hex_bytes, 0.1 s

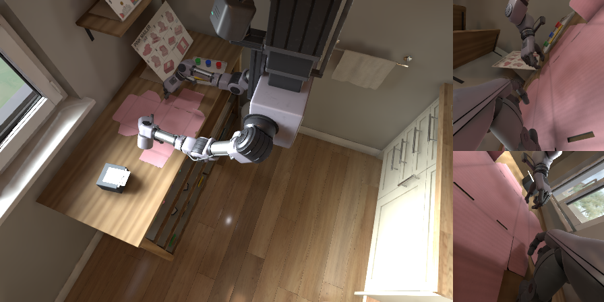R -364 1267 1060, -38 91 16, -65 -14 -75, 31, tips 16 15 109, 24 77 110, 5 43 75, -11 40 66, -27 38 60. L -462 1257 826, -36 85 38, -8 38 -92, 30, tips 15 -15 108, 24 -77 109, 5 -44 74, -11 -40 66, -27 -38 60. Base. Camera 1286, -2 88 47, 100 2 0

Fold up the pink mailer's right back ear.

825819835800800800AD5800800800800800800800800800800800800800800800820811846800800800AF5800800800800800800800800800800800800800800800800800800
